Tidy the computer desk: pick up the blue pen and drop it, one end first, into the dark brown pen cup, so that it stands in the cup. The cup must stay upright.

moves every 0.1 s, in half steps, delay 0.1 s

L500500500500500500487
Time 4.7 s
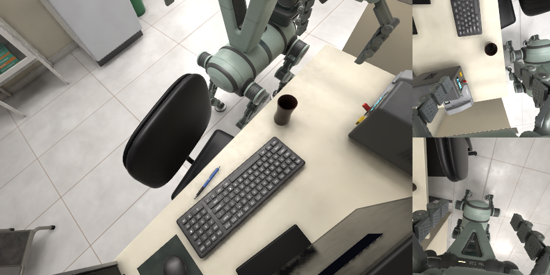C564 R454584396500600500429500571116e443545478 L550585334500600500429500571116e602549397

L489508493e497506488
L471518482498500501475e493514469
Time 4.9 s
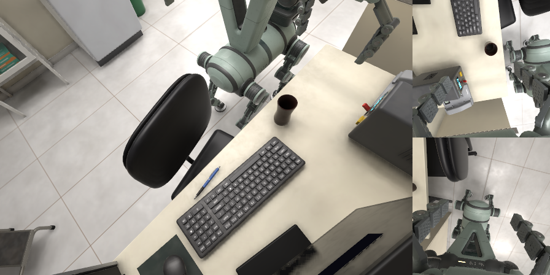C564 R454584396500600500429500571116e443545478 L550585334500600500429500571116e602549397

L452532470497500502500e487518459
L435544462494498506470e484522449
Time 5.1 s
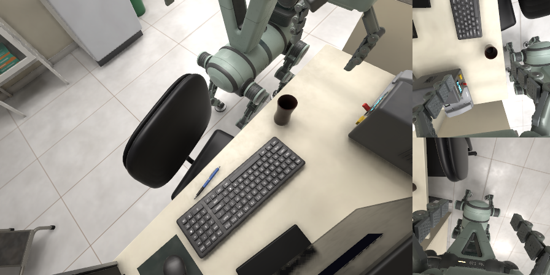C564 R454584396500600500429500571116e443545478 L546587332500600499429500571102e601551394

L427552455493498509500e478520452
L427554455492498510484e474514460
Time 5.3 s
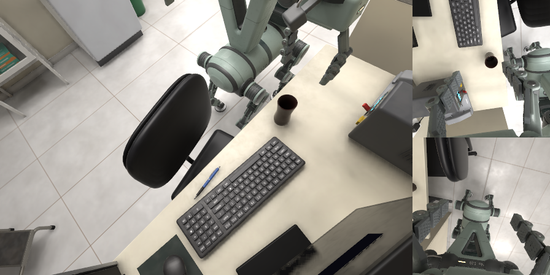C564 R454584396500600500429500571116e443545478 L538593327497600497429500570078e599553389

L427556455489498509500e475516462
L427556455489498509481
